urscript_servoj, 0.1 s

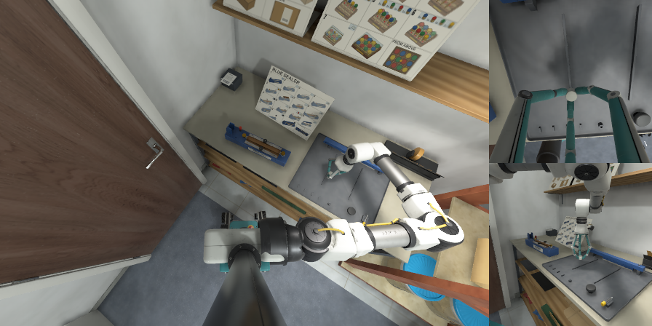R joints 70 93 -89 101 -93 70 -12, 364 -512 71, 0 1 -100, -94 -34 0, 17, tips 0 -14 198, 14 9 199, -13 7 199. Torso joints 400. Base. Camera 43 -15 1099, 36 0 -93, -3 -100 -1
servoj([1.2231, 1.6232, -1.5496, 1.7576, -1.6182, 1.2302, -0.2086])
rq_move(230)
set_thumb([0.000, -0.014, 0.198])
set_index([0.014, 0.009, 0.199])
set_middle([-0.013, 0.007, 0.199])
set_torso([0.400])
set_base([0.000, 0.000, 0.0000])

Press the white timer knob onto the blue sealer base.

servoj([1.2429, 1.4958, -1.4960, 1.8164, -1.6561, 1.3194, -0.0172])
rq_move(252)
set_thumb([0.000, -0.003, 0.195])
set_index([-0.002, -0.001, 0.193])
set_middle([0.003, -0.001, 0.193])
set_base([0.000, 0.000, 0.0003])
